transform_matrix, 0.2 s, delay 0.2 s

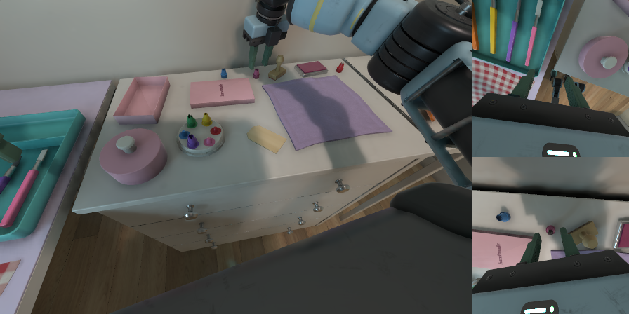R 729 -259 870, 18 4 -98, 16 -99 -1, 38. L 453 260 957, 1 0 -100, 0 -100 0, 60. Base. Head -18 55. Camera 228 -22 1142, 55 -18 -82, -31 -95 0
right matrix: 0.970 0.161 0.181 0.729 0.156 -0.987 0.040 -0.259 0.185 -0.011 -0.983 0.870; gripper: 0.038
left matrix: 1.000 0.004 0.008 0.453 0.004 -1.000 0.003 0.260 0.008 -0.003 -1.000 0.957; gripper: 0.060
base: 0.000 0.000 0.000
head: -0.314 0.960

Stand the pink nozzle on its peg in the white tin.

right matrix: 0.970 0.161 0.181 0.730 0.156 -0.987 0.040 -0.258 0.186 -0.010 -0.983 0.864
